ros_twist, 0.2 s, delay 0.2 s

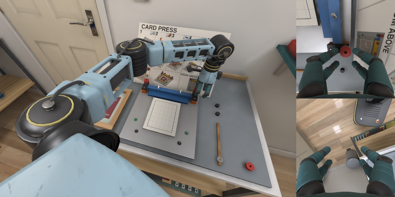R 336 -325 152, 0 0 -100, -13 99 1, 70, tips 19 -43 131, 19 43 131, -19 43 131, -19 -43 131. L 582 200 76, 0 0 -100, 88 48 0, 32, tips 19 24 131, 19 -24 131, -19 -24 131, -19 24 131. Base. Head 47 50. Camera 106 55 535, 44 47 -77, 73 -68 0

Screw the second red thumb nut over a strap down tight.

right_twist: {linear: {x: 0.000, y: 0.000, z: 0.000}, angular: {x: 0.00, y: 0.00, z: 0.00}}
right_gripper: {position: 0.070}
right_thumb: {thumb_x: 0.000, thumb_y: 0.000, thumb_z: 0.000}
right_index: {index_x: 0.000, index_y: 0.000, index_z: 0.000}
right_middle: {middle_x: 0.000, middle_y: 0.000, middle_z: 0.000}
right_ring: {ring_x: 0.000, ring_y: 0.000, ring_z: 0.000}
left_twist: {linear: {x: 0.008, y: 0.036, z: -0.003}, angular: {x: 0.00, y: 0.00, z: 2.10}}
left_gripper: {position: 0.032}
left_thumb: {thumb_x: 0.000, thumb_y: 0.000, thumb_z: 0.000}
left_index: {index_x: 0.000, index_y: 0.000, index_z: 0.000}
left_middle: {middle_x: 0.000, middle_y: 0.000, middle_z: 0.000}
left_ring: {ring_x: 0.000, ring_y: 0.000, ring_z: 0.000}
cmd_vel: {linear: {x: 0.000, y: 0.000}, angular: {z: 0.00}}
head: {pan: 0.00, tilt: 0.00}
